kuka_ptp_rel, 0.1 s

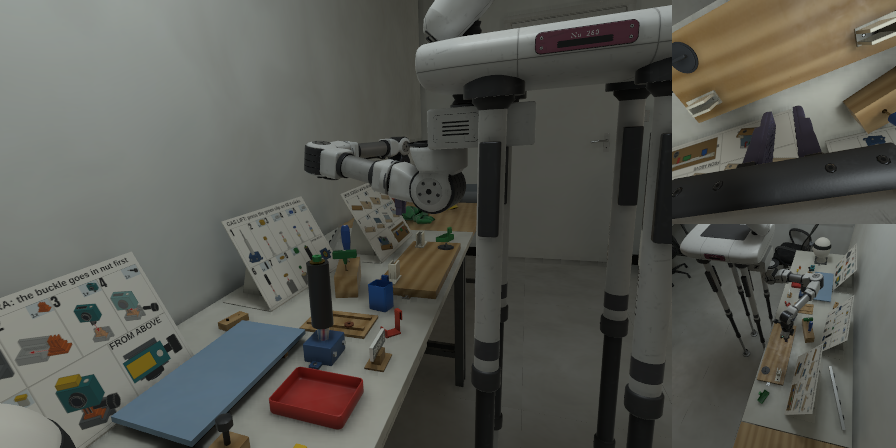R joints 10 101 87 107 79 89 73, 454 -433 208, 0 -1 -100, 16 99 -1, 22. Torso joints 659. Base. Camera 49 978 517, 41 -88 -23, -91 -41 -7

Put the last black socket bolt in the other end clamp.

PTP_REL {A1 -4.13, A2 0.68, A3 -0.86, A4 3.39, A5 -0.75, A6 -0.63, A7 -6.35}
